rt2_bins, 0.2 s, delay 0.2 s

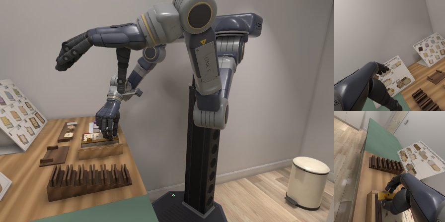R 427 -85 80, 8 5 -100, 82 57 10, 27, tips 17 25 125, 24 67 125, 6 66 125, -10 41 65, -22 40 58. L 599 178 338, 20 -45 -87, -73 52 -44, 96, tips 15 12 123, 21 -106 124, 4 -106 125, -13 -107 122, -28 -104 102. Base. Camera 781 568 371, -69 -67 -25, -70 71 2

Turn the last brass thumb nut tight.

0 129 128 128 127 128 186 188 127 129 128 128 128 128 128 128 128 128 128 128 128 127 129 128 128 128 128 128 128 0 128 128 128 128 128 128 128 128 128 128 128 128 128 128 128 128 128 128
